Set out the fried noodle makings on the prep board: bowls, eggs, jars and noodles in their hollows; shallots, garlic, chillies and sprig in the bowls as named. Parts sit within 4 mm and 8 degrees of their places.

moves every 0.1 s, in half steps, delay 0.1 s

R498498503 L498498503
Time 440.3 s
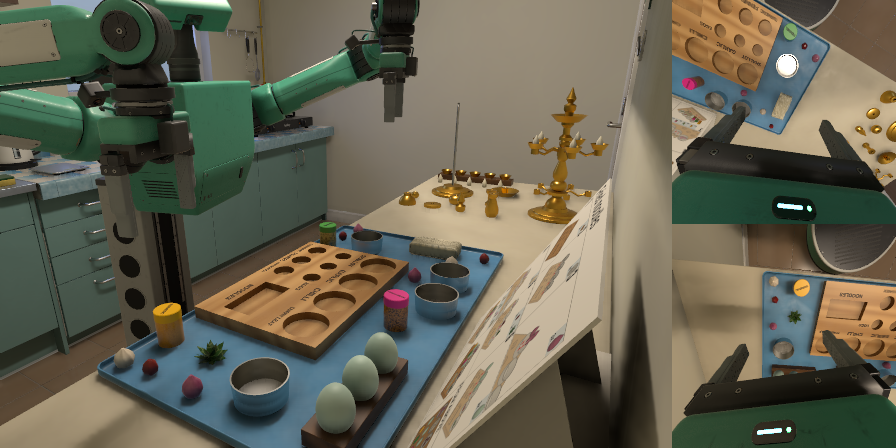C519 R447539381500600500526500597110e354495382 L534519492500600500525500597110e524486583

B501500494
B504499480
B507498462
B509497448
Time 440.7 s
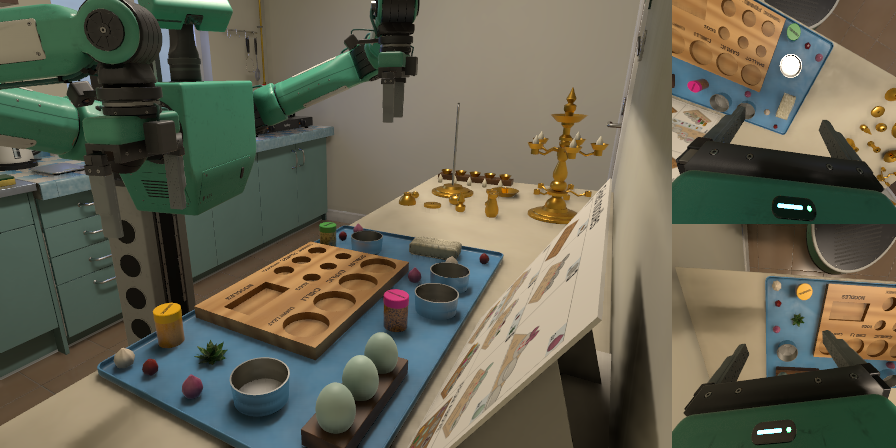C519 R442539379500600500530500595110e351495383 L533519486500600500529500596110e526486579

B511497442
B511497442
B509498449
B506498463
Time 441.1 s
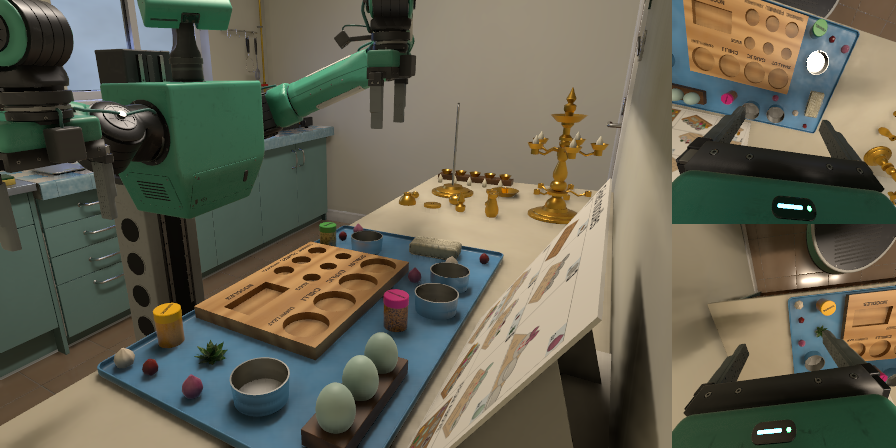C519 R419539371500600500546500589110e331495390 L527519461500600500545500589110e536486555

B503499481
hold
hold
hold
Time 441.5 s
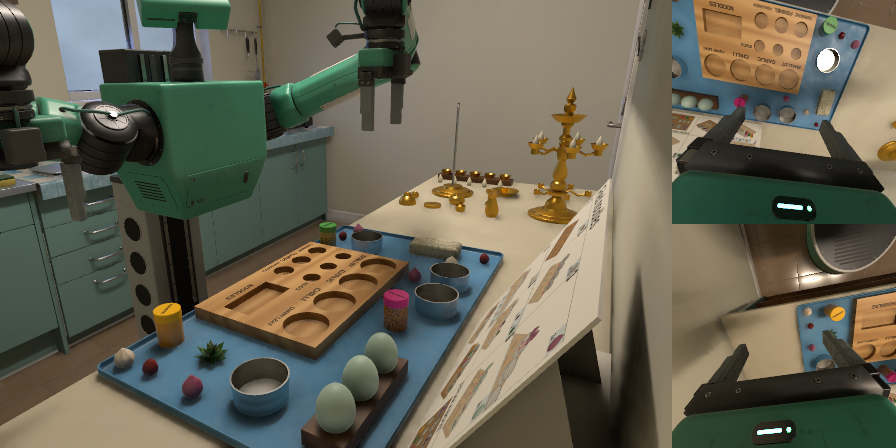C519 R412539370501600500550500586110e323495394 L524519454500600500550500587110e539485545

hold
hold
R499498502
hold
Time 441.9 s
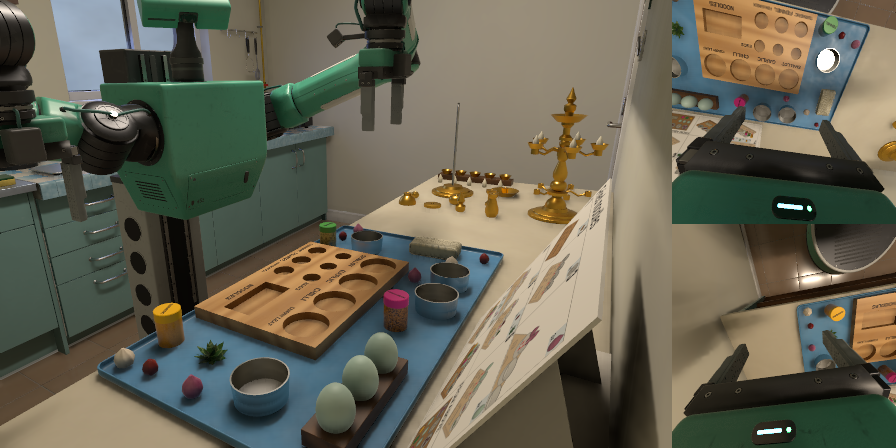C519 R412539370500600500550500586110e323495394 L524519454500600500550500587110e539486544

hold
hold
R499498502500500500482 L498498503500500500482
R500498503
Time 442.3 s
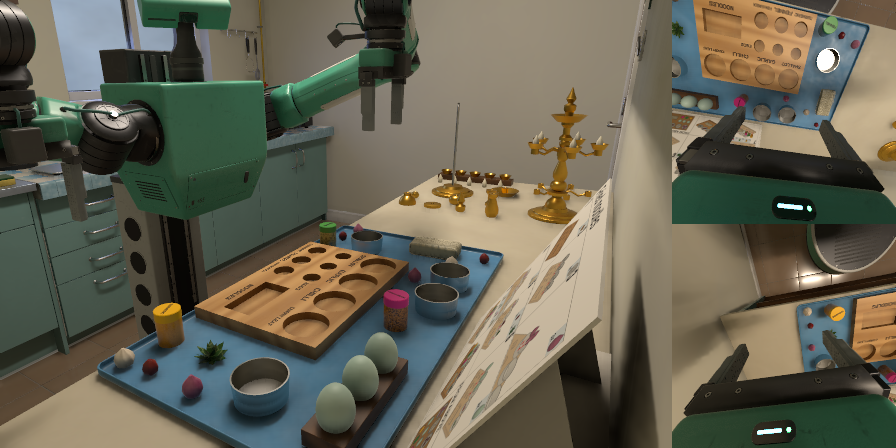C519 R412539370500600500550500587106e323495394 L524519454500600500549500587110e539486545

R503498502 L499500504
R513498502 L500504507
R526500502500502500500 L501510513500498500500
R542506501500504500500 L499520519500496500500
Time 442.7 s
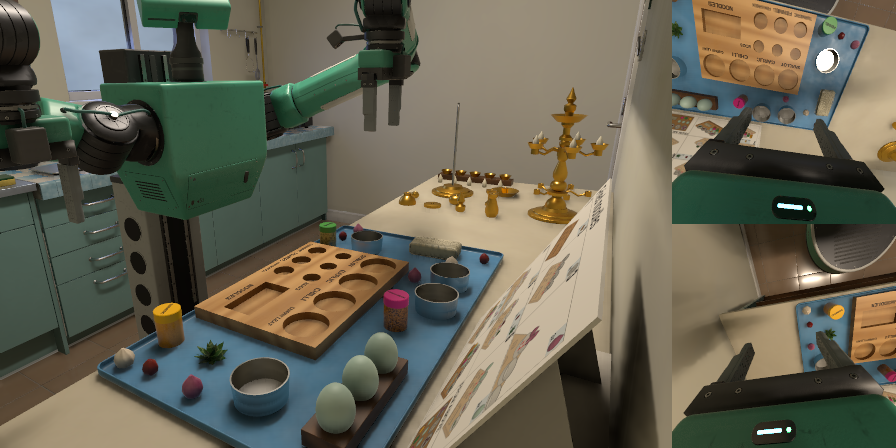C519 R414539370500600500550500586092e324496393 L524520455500600500549500587092e539486545

R556512498500506500500 L498530526500496500500
R568520498498508499500 L497540535500494500500
R561522490494512501500 L495550541500492500500
R574544494500510500500 L495564548500492500500
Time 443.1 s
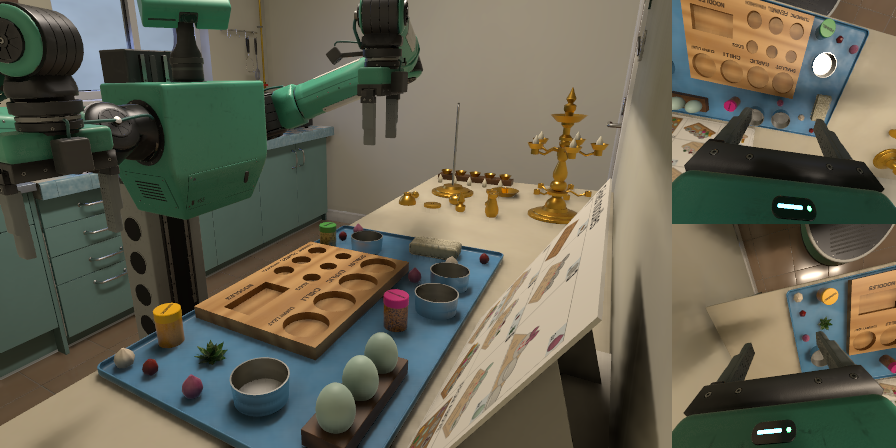C519 R427542369500600499554501584092e336509380 L524528461500600500546500589092e542489550

R587564499501510498500 L494574553500492500500
R595566502500510500500 L493582557499490502500
R586568501499510502500 L494588560499490502500
R583572498498510499500 L492592559500490500500
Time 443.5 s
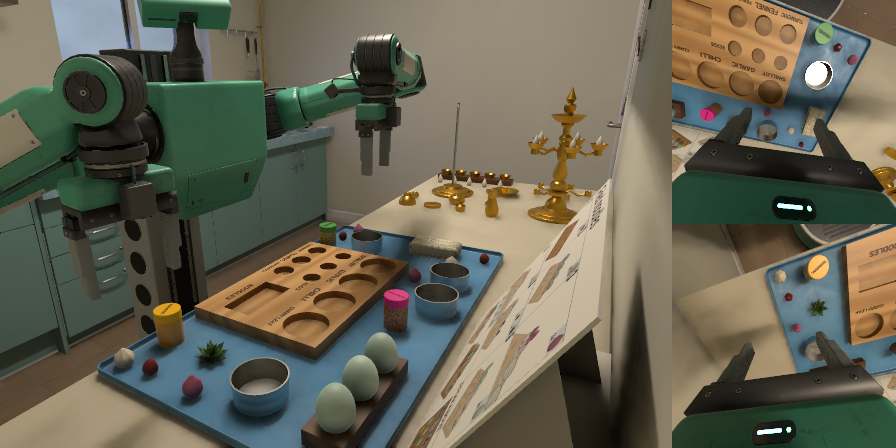C519 R445556367500600501561499579092e359540370 L522545472500600500540500592092e546497560

R581574497498510499500 L493592557500490500500
R580568496498510499500 L493586554500490500500
R580562496498510499500 L494582555500492500500
R574550497498508499500 L494572553500492500500
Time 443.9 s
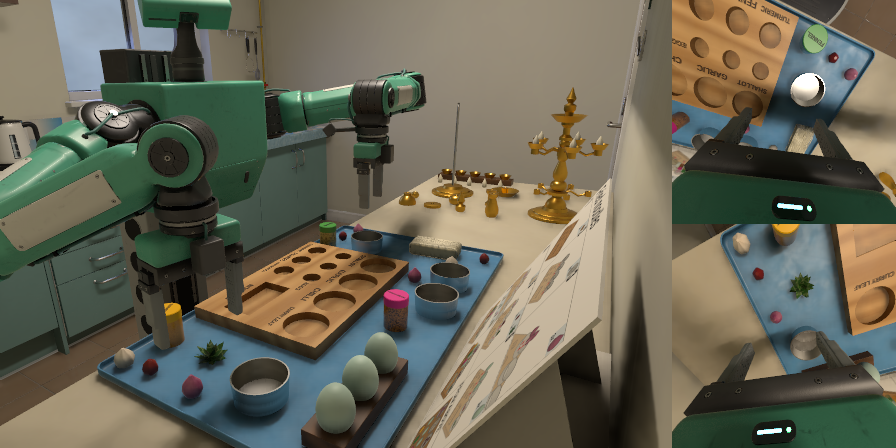C519 R463571367500600501567500574092e376552369 L521565483500600500533500594092e549508571

R567542497498506499500 L495564548500492500500
R554530497498504499500 L496550539500494500500
R538518498 L497540532500494500500
R520508500498502499500 L495526524
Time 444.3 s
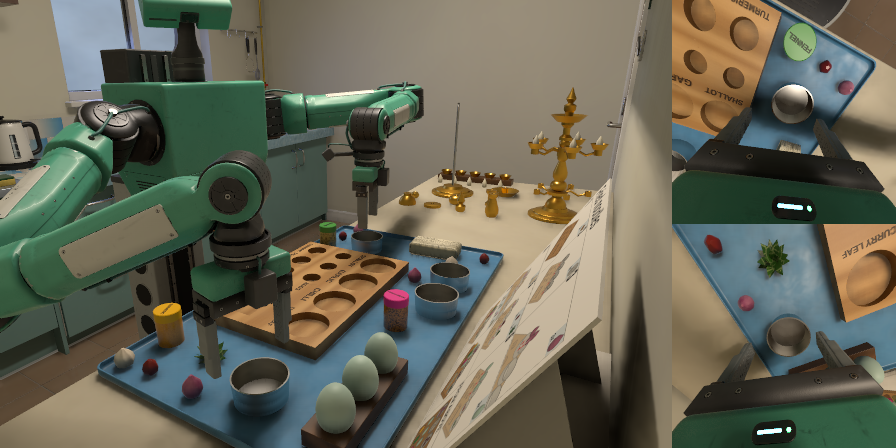C519 R476580366500600501570500571092e389559371 L520578493500600500528500596092e550516580

R509502501 L495516516500498500500
R502500501 L497508510500498500500
L499504504
L500502503
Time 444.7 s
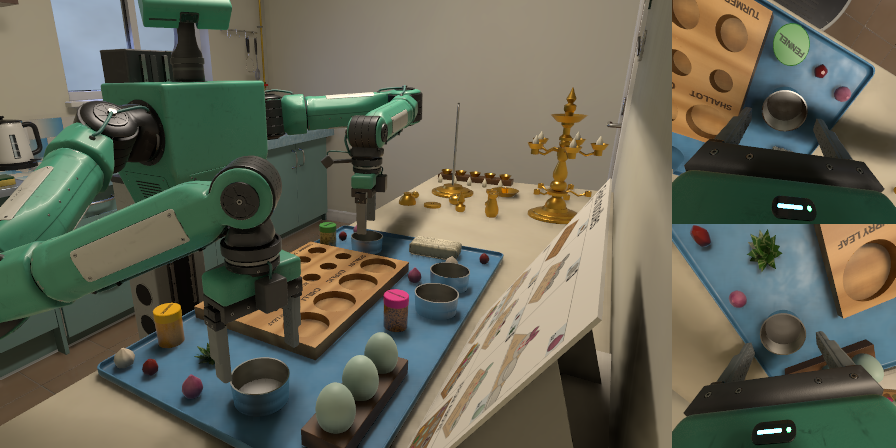C519 R478581366500600500571500570092e392559371 L520582496500600500526500597092e550518583

hold
hold
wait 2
L499504502
L500518503
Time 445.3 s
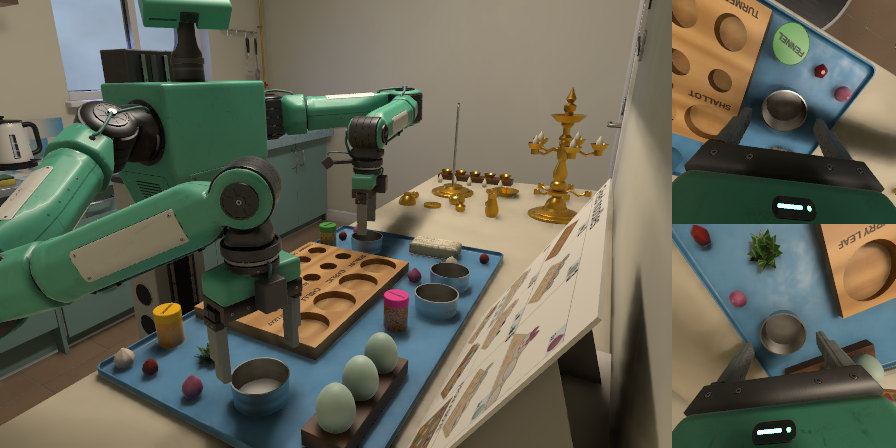C519 R478581366500600500571500570092e391559371 L520582496500600500526500597092e550518583

L499530504
L499534504
L500530503
L499522502
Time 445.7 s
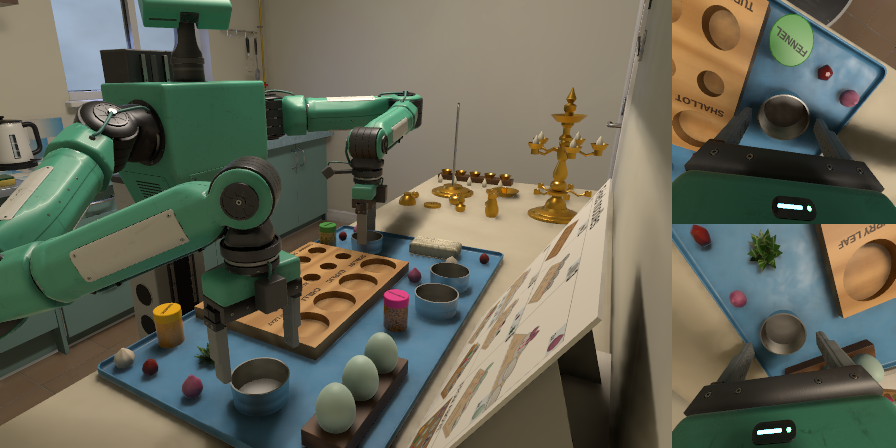C519 R478581366500600500571500570092e391559371 L520589496500600500526500597092e550522583

L499512502
hold
L500500503500500500480
hold
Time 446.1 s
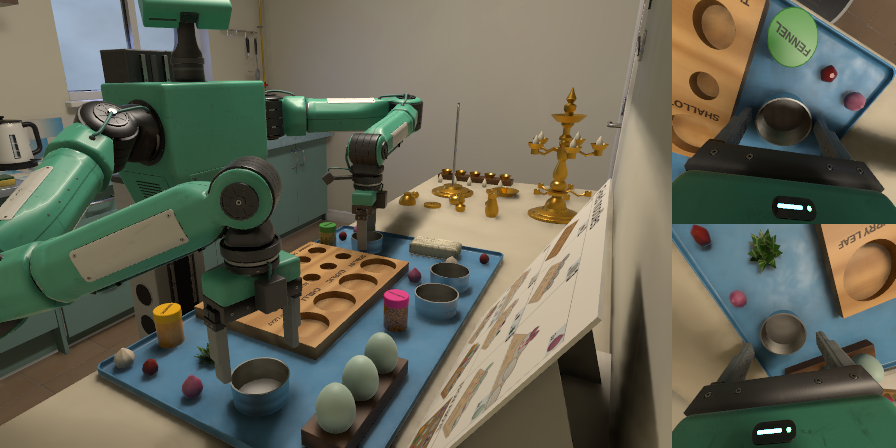C519 R478581366500600500571500570092e391559371 L520591496500600500526500597090e550523583

hold
hold
L499494502
L499480502500500500496
L499464492
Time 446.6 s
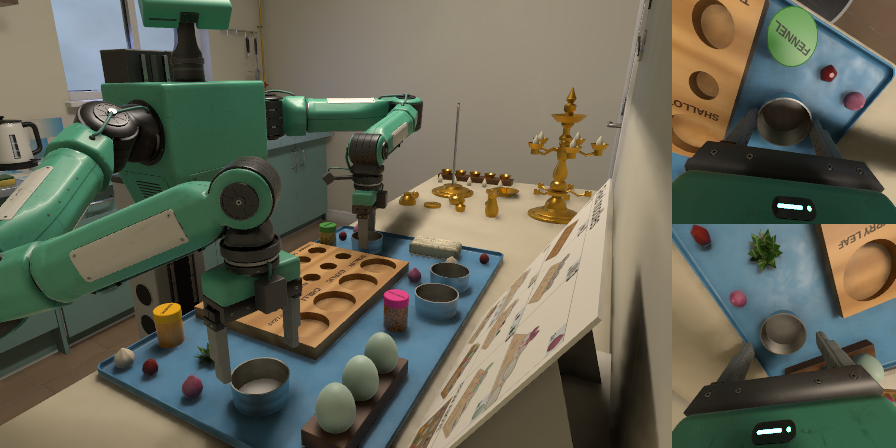C519 R478581366500600500571500570092e391559371 L520591496500600500526500597075e550523583

L502452474
L505452452
L504472429
L506490413
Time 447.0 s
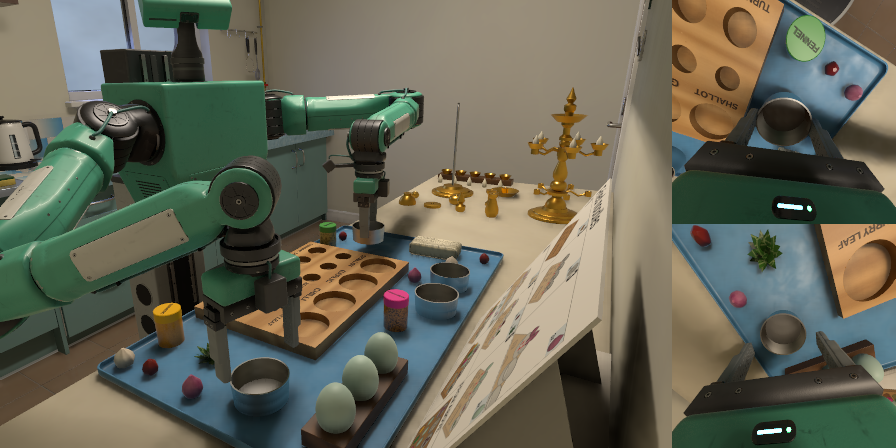C519 R478581366500600500571500570092e391559371 L521582490500600500526500597075e550519578

L507498406
L508500407
R500496503 L507504416
L505508432
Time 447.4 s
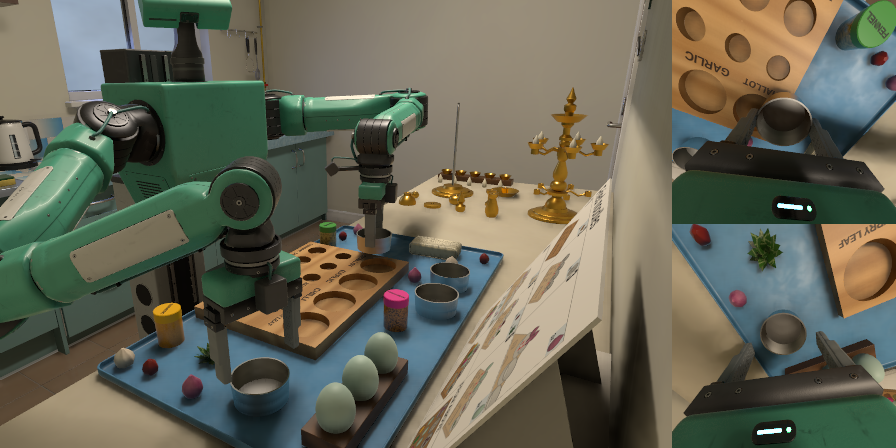C519 R478581366500600500571500570092e391559371 L523581470500600501526499597075e550519559

L503510458
L501508481
hold
hold
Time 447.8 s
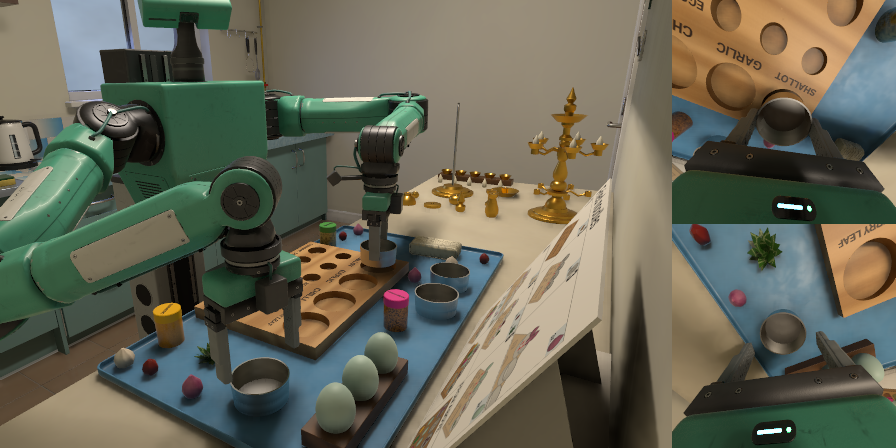C519 R478581366500600500571500570092e392559371 L524583459500600501526499597075e548521549

L500498503
hold
hold
R498500503 L499498502
R496510502 L499502502
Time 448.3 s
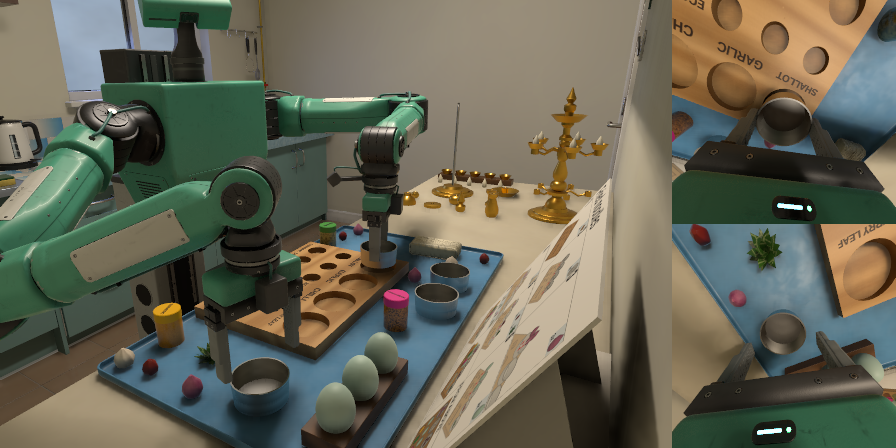C519 R478581366500600500571500570092e392559371 L524583459500600500526500597075e548521549

R496524502 L499506502497500500500
R496532502 L499514502
R498534503 L499518502
R498528503 L499518502
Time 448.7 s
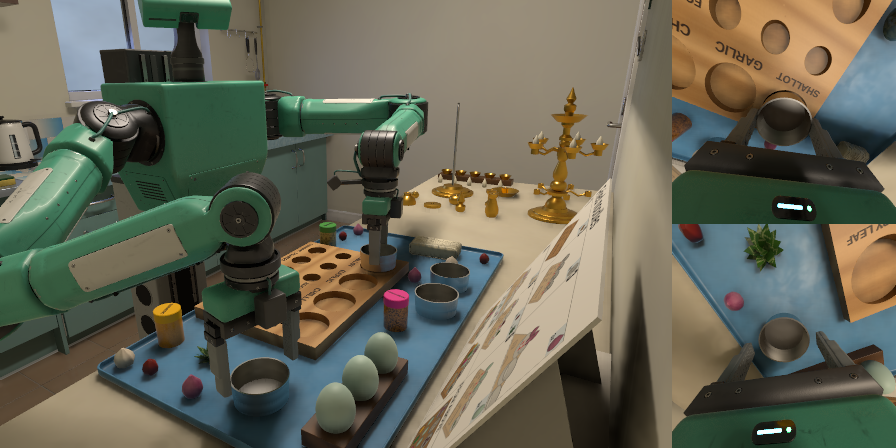C519 R478587366500600500571500570092e390561371 L524586459500600499526501597075e548522550

R499516502 L499516502
R499506502 L500510503
hold
hold
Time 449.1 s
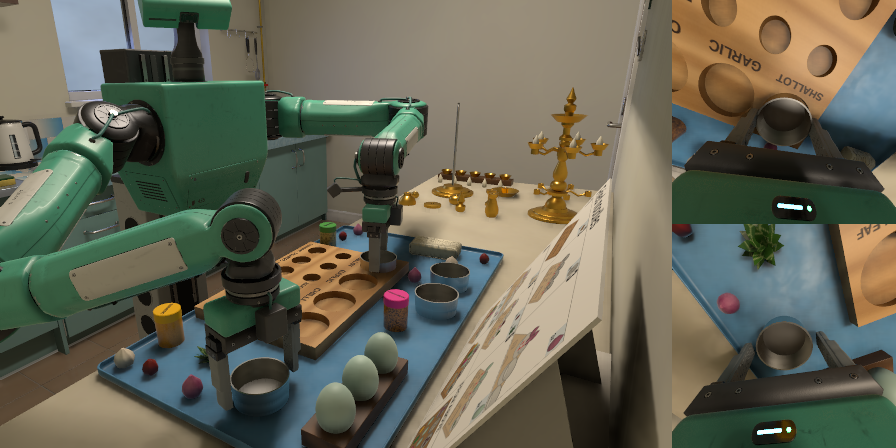C519 R478591366500600500571500570092e389562372 L524589459500600499526501597075e548524549

hold
hold
R500498503500500500480 L498498503500500500510
hold
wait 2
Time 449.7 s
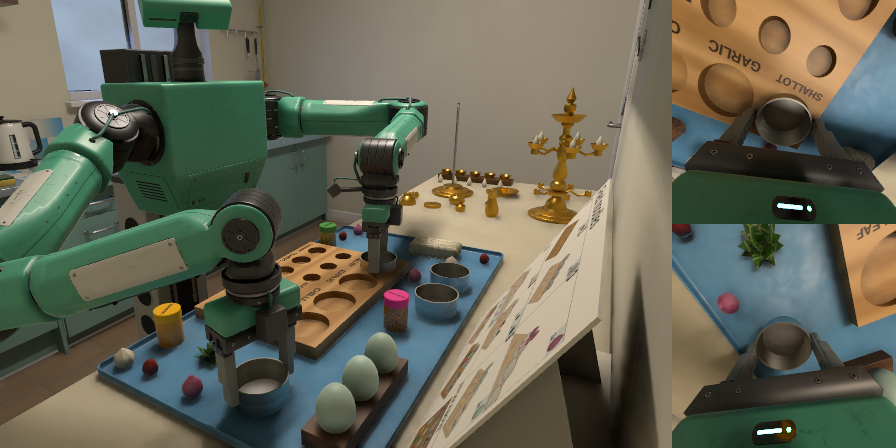C519 R478591366500600500571500570075e389562372 L524589459500600499526501597085e548524549

R498492503 L500492503
R499478504500500500496 L500480503
R502462511 L502468501
R509450529 L510462497
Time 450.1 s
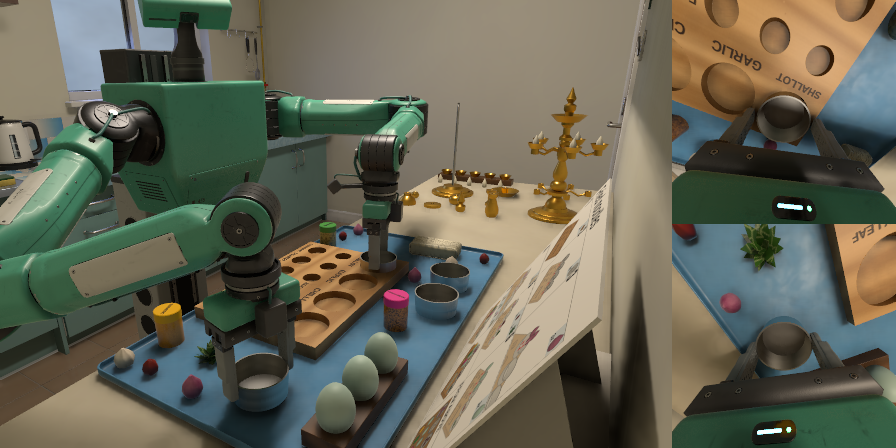C519 R478588366500600500571500570075e389561372 L524586459500600499526501597085e548523550

R517452552 L527466490500500500508
R525472575 L557480479
R531490590 L578494470
R533498593 L589500466
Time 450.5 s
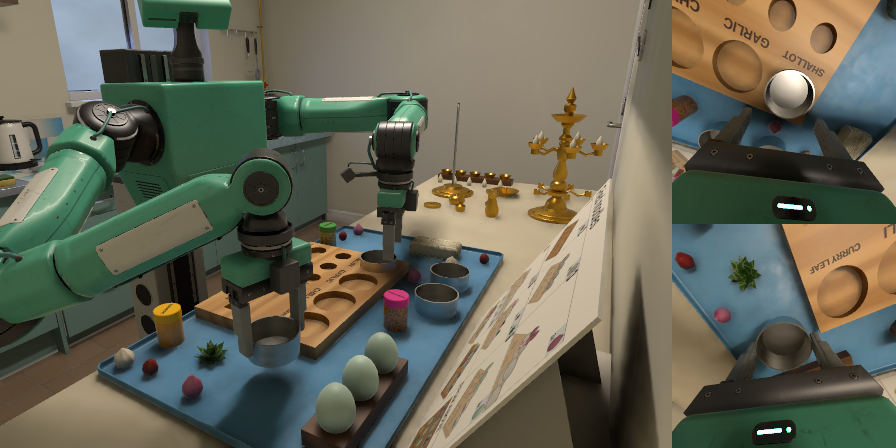C519 R482581379500600500571500570075e395561372 L533581456500600500526500597093e548521549

R532498592 L591502463
R528500587 L590506464
R523502571 L574510470
R514504545 L549512481
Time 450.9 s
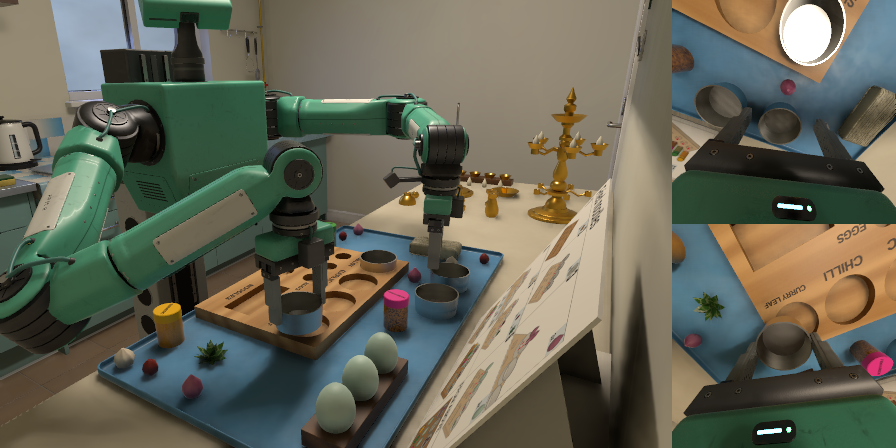C519 R489581397500600500571500570075e406565375 L553582448500600500526500597093e546522542

R507502525 L523510492
L508506499
hold
hold
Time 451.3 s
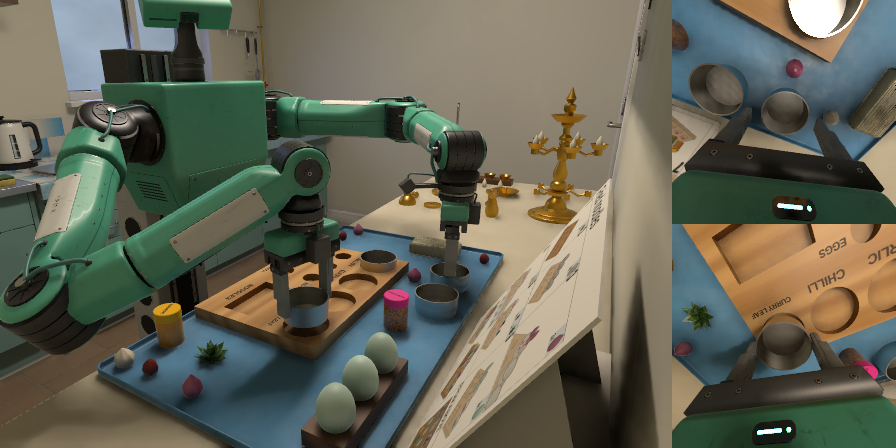C519 R490582402500600500571500570075e410566376 L558584446500600500526500597093e545523539

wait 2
R500500503 L498502503
R500506503 L499512504
R499512502 L501522506
R499520502 L501526506
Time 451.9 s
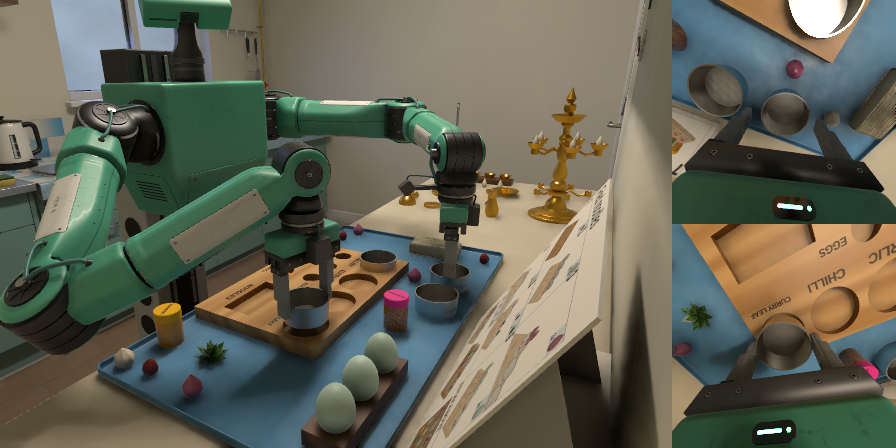C519 R490583402500600500571500570075e410566377 L558586446500600500526500597093e545524539

R500524503 L499522504
R498520503 L499516502
R498512503 L499508502
hold
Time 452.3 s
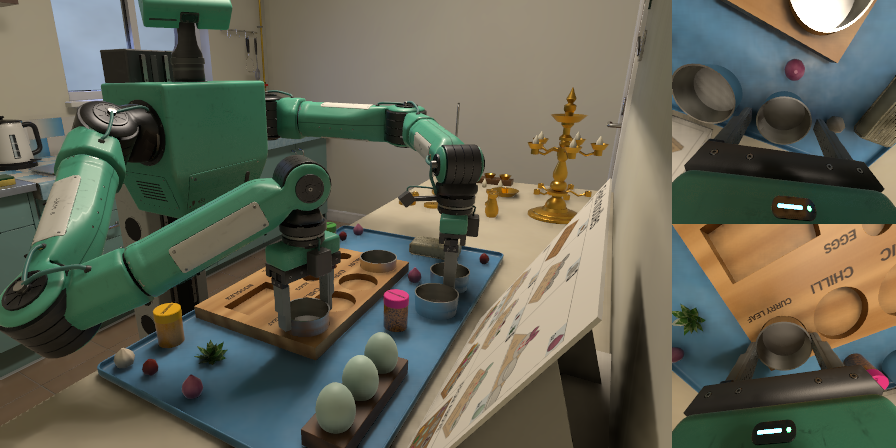C519 R490588402500600500571500570075e408568377 L558591446500600500526500597093e545527539

R500500503 L498500503
hold
hold
R499498502
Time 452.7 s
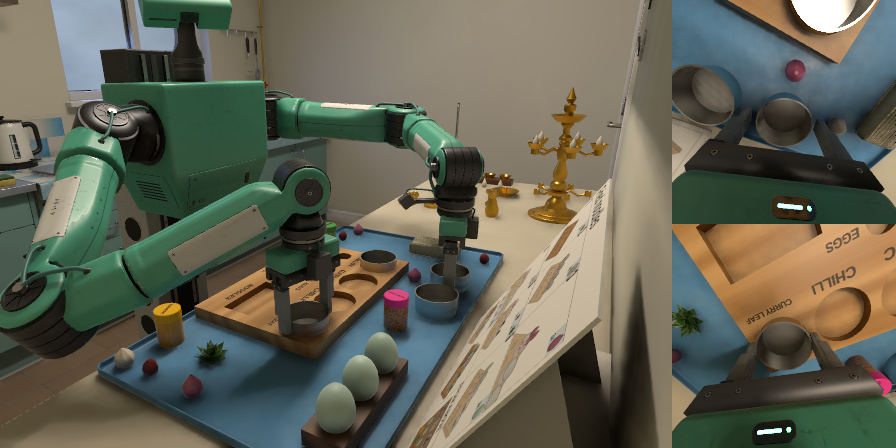C519 R490589402500600500571500570075e408568377 L558592446500600500526500597093e545527539

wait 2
R499498502498500499510 L500496503500500500480
hold
L499498502
L499498502500500500496
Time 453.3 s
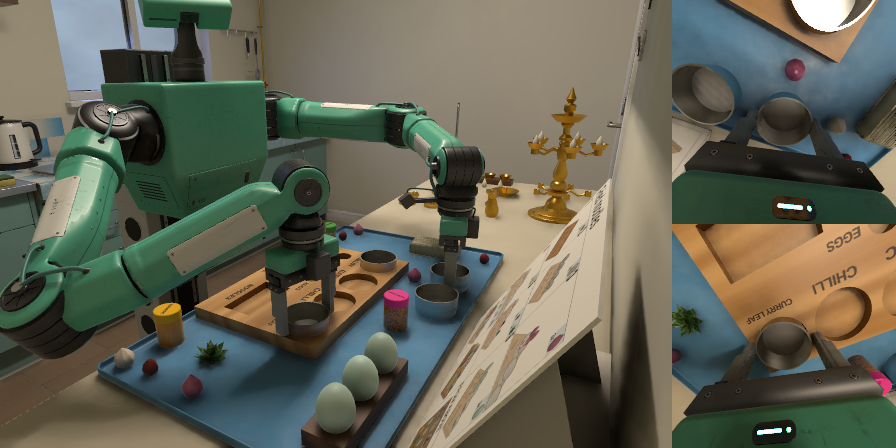C519 R490589402501600500571500571085e408568377 L558591446500600500526500597075e545527539

hold
R499486504 L498488503
R498470503 L496474502
R492460497500502500500 L486446502498496499500
R485460487 L473424500498490499500
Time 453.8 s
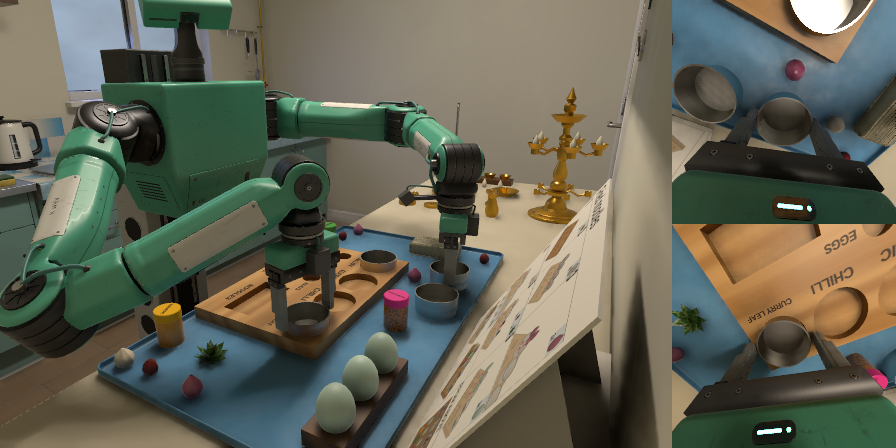C519 R490586402500600500571500570085e408567377 L558589446500600500526500597075e545526539

R465472467499506502500 L450434498500482500500
R444488447500510500460 L429462496502476501500
R429496434500516500460 L414484492502474501500
R424498428500518500460 L411494490500472500500
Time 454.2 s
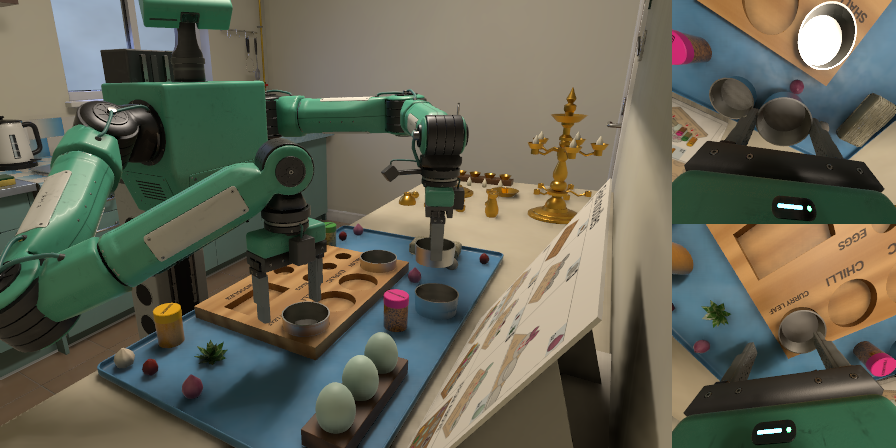C519 R483580394500600500574500567085e401563373 L548577445501600500514500599075e545519539

R422498426500520500480 L410498491500472500500
R424498428500520500500 L410498494500472500500
R429504431500516500500 L413498494500472500500
R432510433499514502500 L418500495499474502500
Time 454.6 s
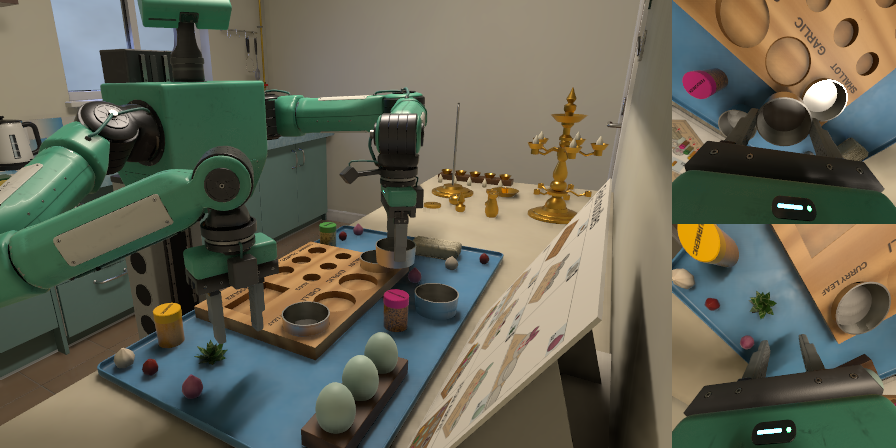C519 R467580378501600500583500556044e379556370 L528576442501600500492500600075e543519535

R446514451499510502500 L435512495499478502500
R470514473 L455528497500484500500
R487510491500502500500 L477534501500490500500
L492528501
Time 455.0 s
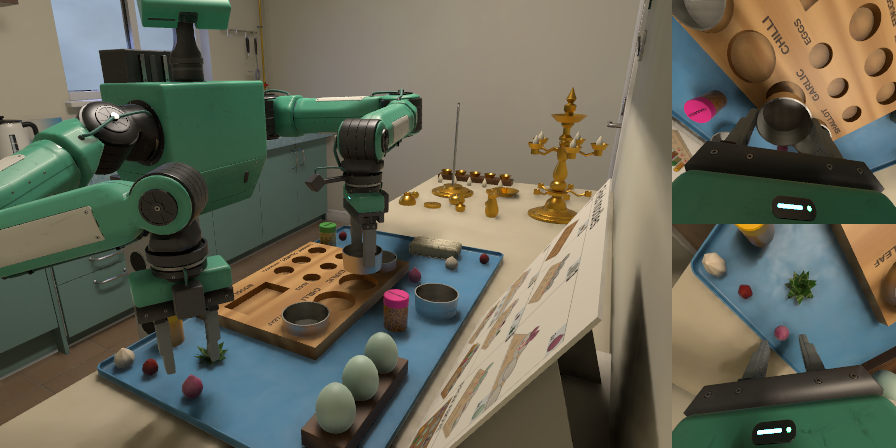C519 R456583367500600500587500550044e365549370 L514579441501600500476500597075e541520530

R500498503 L498516503
hold
R499498502
L499498502
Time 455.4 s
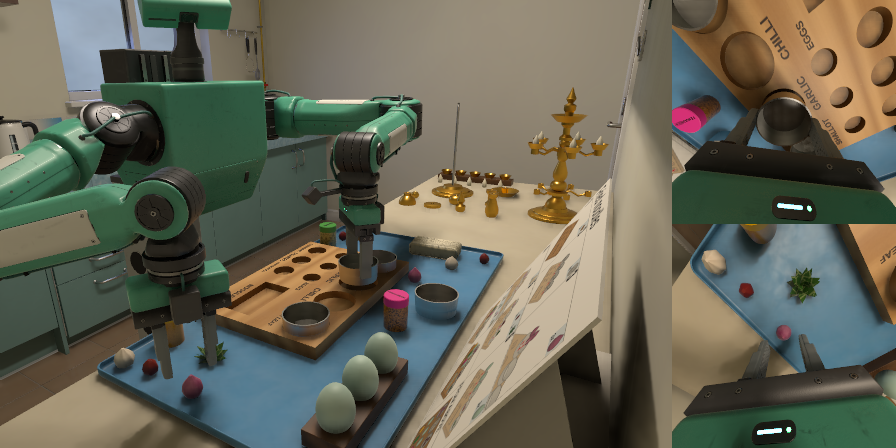C519 R456584366500600500587500549044e365549370 L513584440501600500474501597075e541522530

hold
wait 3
L499498502
L499504502
L499512502
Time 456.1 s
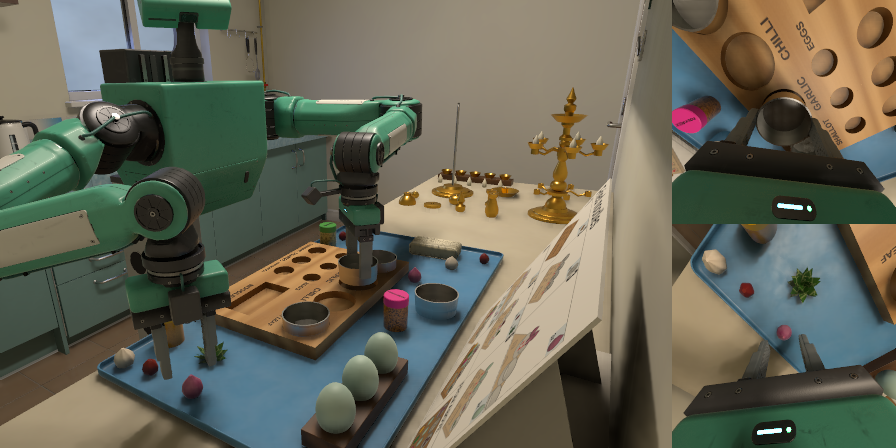C519 R455584366500600500587500549044e365549370 L513584440501600500475501597075e541522529

L499516502
L499518502
L499516502
L500510503500498500500
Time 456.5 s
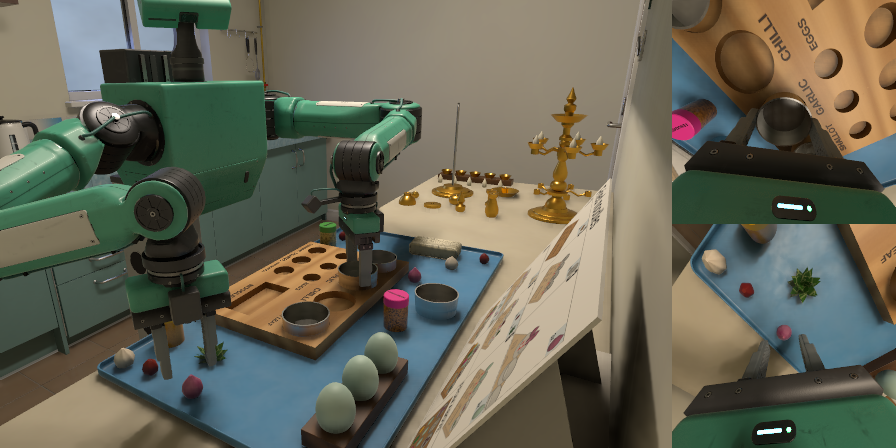C519 R455584366500600500587500549044e365549370 L513588440501600500475500597075e541524529

L500504503
L499500502500500500500
hold
hold
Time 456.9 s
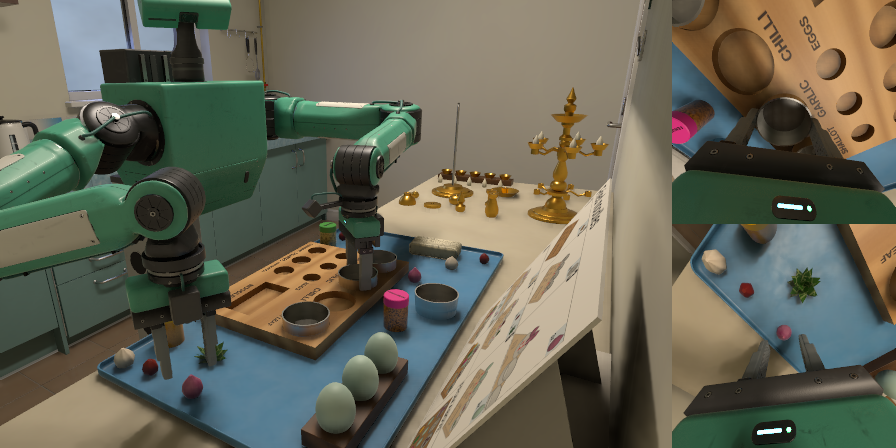C519 R455584366500600500587500549044e365549370 L513589440501600500474500597075e541525529

hold
L500498503500500500510
hold
hold
hold
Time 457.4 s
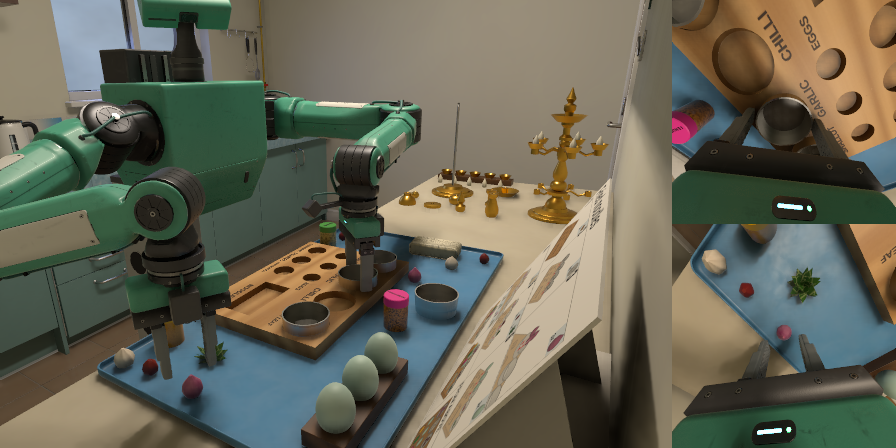C519 R455584366500600500587500549044e365549370 L513589440501600500474500597085e541525529

L498492503
L498478503
L504466501
L512462497
L528466488
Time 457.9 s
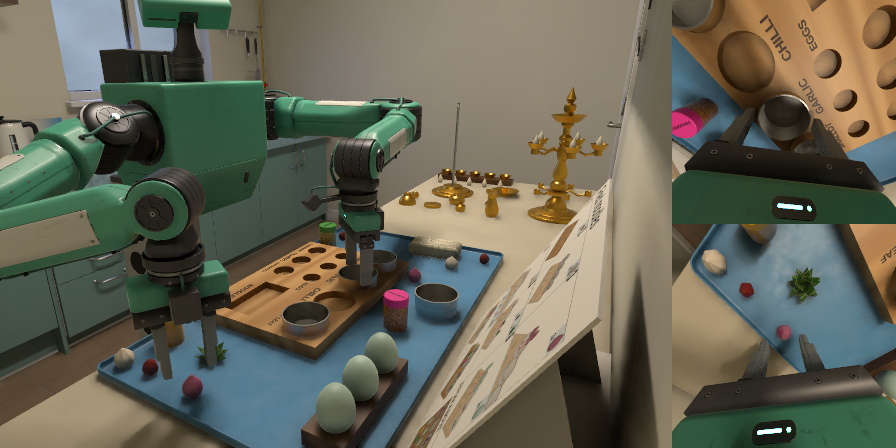C519 R455584366500600500587500549044e365549370 L513585440501600500474500597085e541523529

L554480470
L578494458500500500507
L588500453
L588500453
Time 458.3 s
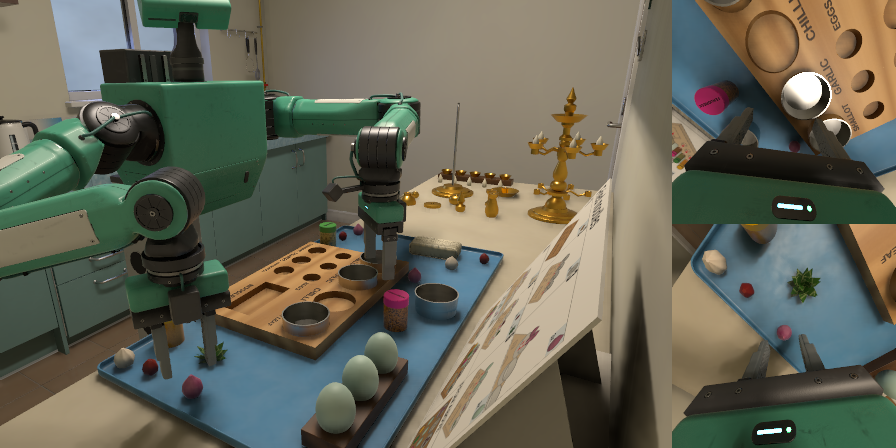C519 R455584366500600500587500549044e365549370 L524581434500600501474500597092e539521526

L584504455
L575512461
L550514475498500499500
L525512489
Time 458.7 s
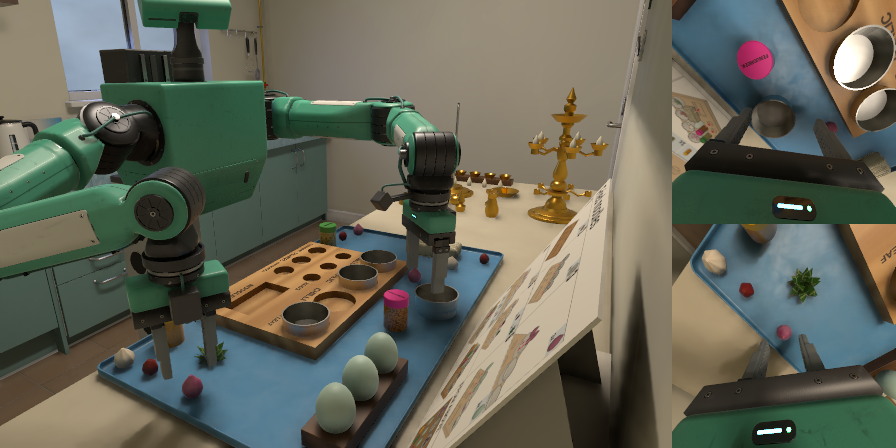C519 R455584366500600500587500549044e365549370 L543582424500600501474499597092e534523517

L508506499
hold
hold
hold
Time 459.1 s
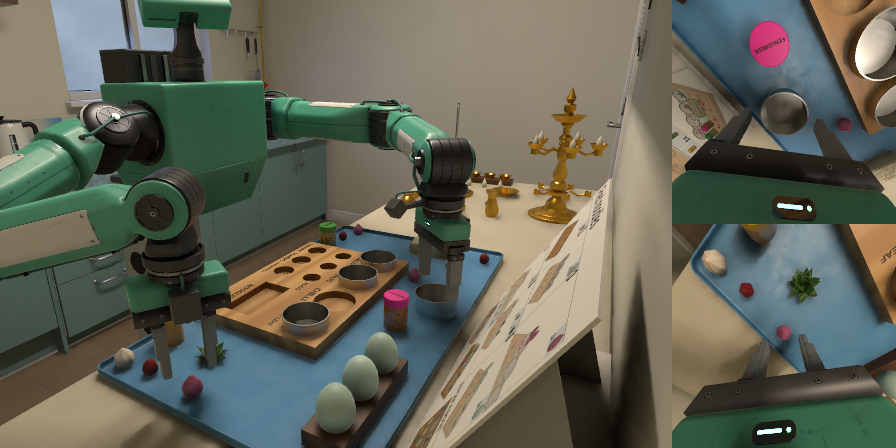C519 R455584366500600500587500549044e365549370 L546584423500600501474500597092e533524515

hold
L500502503
L500512503
L499522504497500500500
L499526504
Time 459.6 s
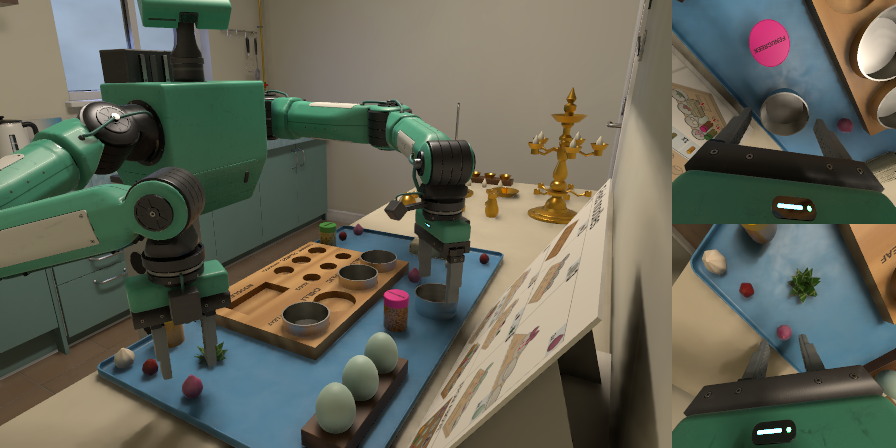C519 R455584366500600500587500549044e365549370 L547586423501600501474500597092e533525515

L499522504
L499516502
L499508502
hold
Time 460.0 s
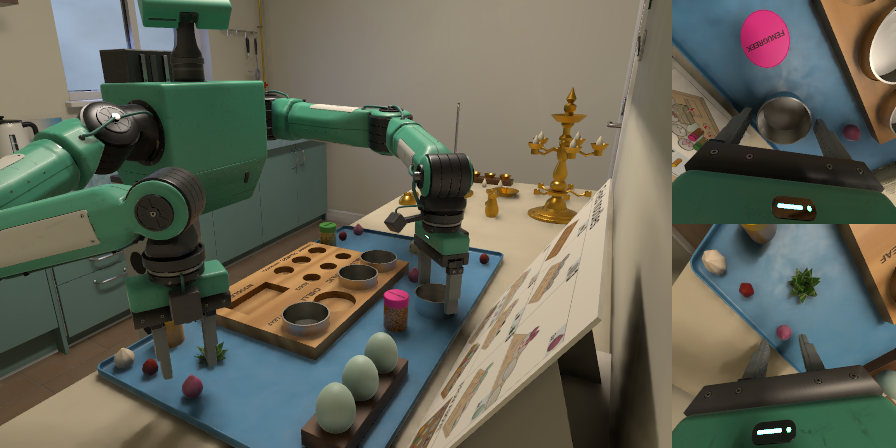C519 R455584366500600500587500549044e365549370 L547591423500600499474501597092e533528516

L498498503500500500480
hold
hold
L500498503
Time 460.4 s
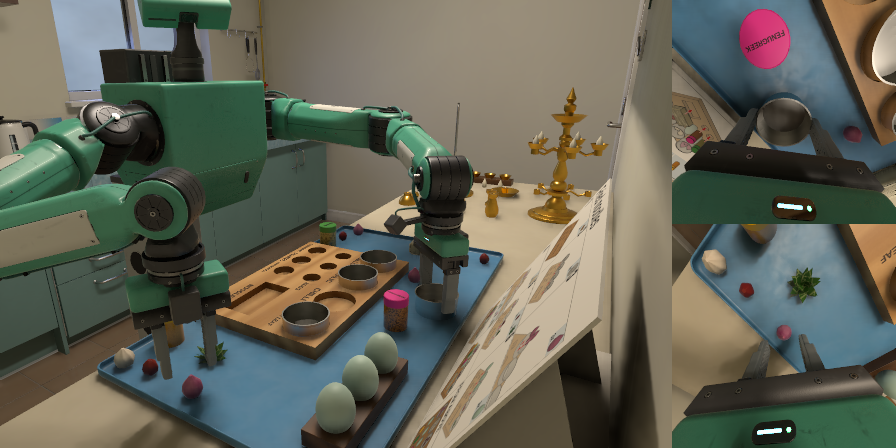C519 R455584366500600500587500549044e365549370 L546591423500600500474500597075e533528516

L500494503
L500482503500500500496
L496460502
L490428503
L476414505
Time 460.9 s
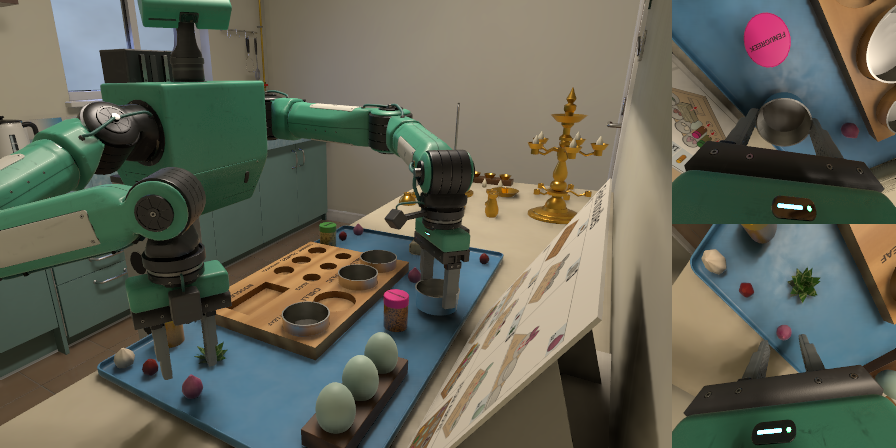C519 R456584366500600500587500549044e365549370 L546587423500600500474500597075e533526516

L453426503
L430452501
L416478501
L407492502
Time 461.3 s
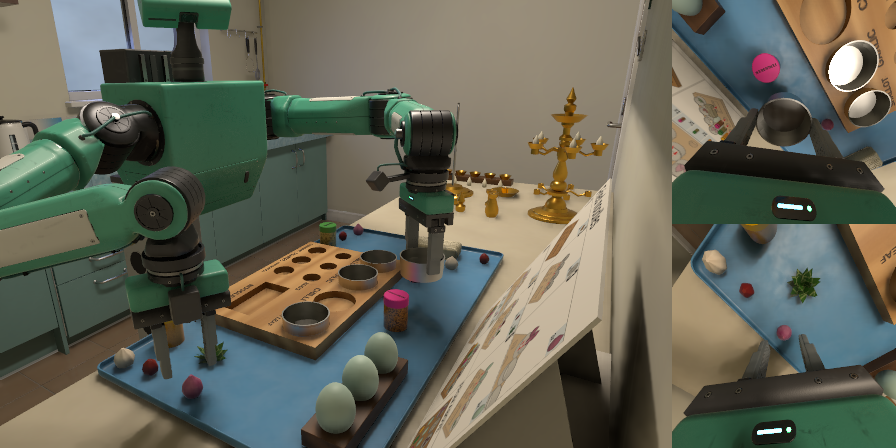C519 R455584366500600500587500549044e365549370 L537573422501600499474501597075e533518516

L404498502
L406500501
L407506502
L417518502
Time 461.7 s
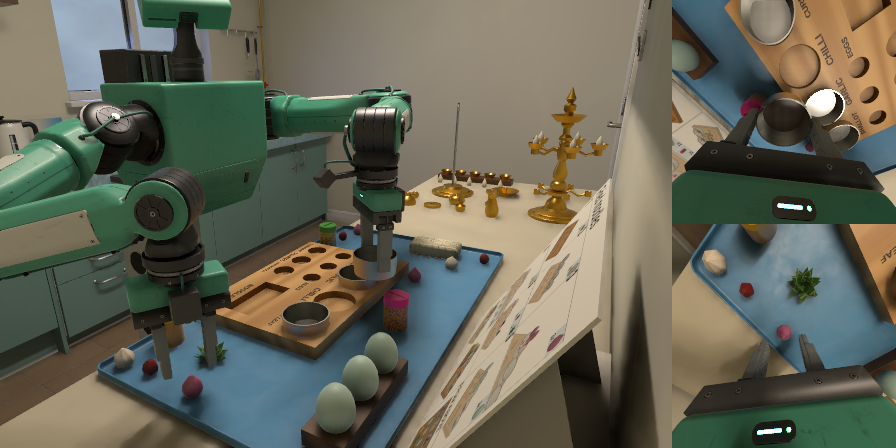C519 R455584366500600500587500549044e365549370 L517572422501600499474501597075e532517514

L436540500
L457552501
L479544502
L495524504
